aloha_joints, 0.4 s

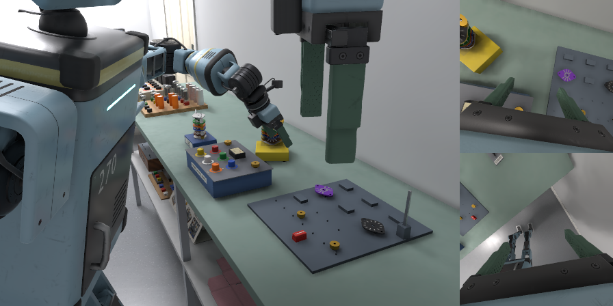R joints -3 139 35 99 137 -90 32, 398 -312 441, 0 0 -100, 0 -100 0, 110. L joints 113 83 -109 126 -124 71 74, 436 436 156, 46 20 -86, 40 -91 0, 87. Torso joints 490. Base. Camera 325 -639 547, -3 93 -37, 100 2 -4
[1.979, 1.446, -1.899, 2.193, -2.162, 1.239, 1.291, 0.79, -0.045, 2.425, 0.607, 1.732, 2.392, -1.576, 0.558, 1.00, 0.490, 0.000, 0.000, 0.000]

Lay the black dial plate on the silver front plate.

[1.972, 1.121, -1.923, 2.063, -2.151, 1.266, 1.494, 0.79, -0.045, 2.425, 0.607, 1.732, 2.393, -1.576, 0.558, 1.00, 0.490, 0.000, 0.000, 0.000]
